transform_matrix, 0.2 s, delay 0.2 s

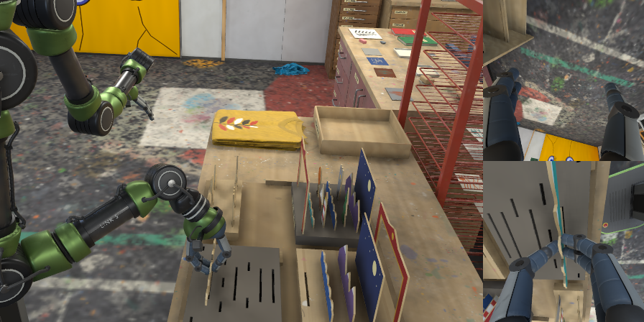R 425 -120 93, 9 -2 -100, -97 20 -9, 0, tips 0 -12 146, 12 4 144, -12 4 144. L 232 719 89, 10 22 -97, -99 -3 -11, 126, tips 0 75 145, 12 -74 147, -12 -74 147. Camera 325 -986 845, 16 86 -48, 99 -17 4
right matrix: -0.205 -0.975 0.089 0.425 -0.979 0.205 -0.016 -0.120 -0.002 -0.090 -0.996 0.093; gripper: 0.000; thumb: 0.000 -0.012 0.146; index: 0.012 0.004 0.144; middle: -0.012 0.004 0.144
left matrix: 0.057 -0.993 0.104 0.232 -0.974 -0.032 0.225 0.719 -0.220 -0.114 -0.969 0.089; gripper: 0.126; thumb: 0.000 0.075 0.145; index: 0.012 -0.074 0.147; middle: -0.012 -0.074 0.147

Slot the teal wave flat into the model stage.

right matrix: -0.205 -0.973 0.105 0.424 -0.979 0.205 -0.010 -0.119 -0.012 -0.105 -0.994 0.083; thumb: 0.000 -0.003 0.142; index: 0.012 -0.004 0.140; middle: -0.012 -0.004 0.140
left matrix: 0.057 -0.993 0.104 0.231 -0.974 -0.032 0.226 0.719 -0.221 -0.114 -0.969 0.089
